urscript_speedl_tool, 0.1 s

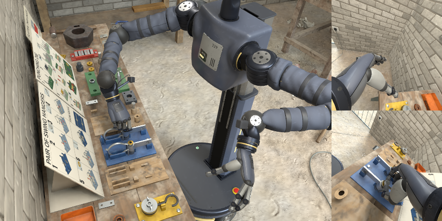R -143 964 896, 1 100 -1, 52 -2 -85, 5, tips 17 33 106, 19 59 108, 6 45 63, -10 43 56, -22 42 51. L 182 778 488, -73 61 -31, -49 -15 86, 96, tips 15 12 123, 21 -106 124, 4 -106 125, -13 -107 122, -28 -104 102. Base. Camera 1025, 2 69 72, 100 -3 0

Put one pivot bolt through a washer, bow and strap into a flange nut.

speedl(in_tool([-0.002, -0.003, 0.001, 0.06, -0.04, 0.89]), a=5) # right
rq_move(255) # right
set_thumb([0.000, 0.000, 0.000]) # right
set_index([0.000, 0.000, 0.000]) # right
set_middle([0.000, 0.000, 0.000]) # right
set_ring([0.000, 0.000, 0.000]) # right
set_little([0.000, 0.000, 0.000]) # right
speedl(in_tool([0.000, 0.000, 0.000, 0.00, 0.00, 0.00]), a=5) # left
rq_move(0) # left
set_thumb([0.000, 0.000, 0.000]) # left
set_index([0.000, 0.000, 0.000]) # left
set_middle([0.000, 0.000, 0.000]) # left
set_ring([0.000, 0.000, 0.000]) # left
set_little([0.000, 0.000, 0.000]) # left
set_base([0.000, 0.000, 0.00])
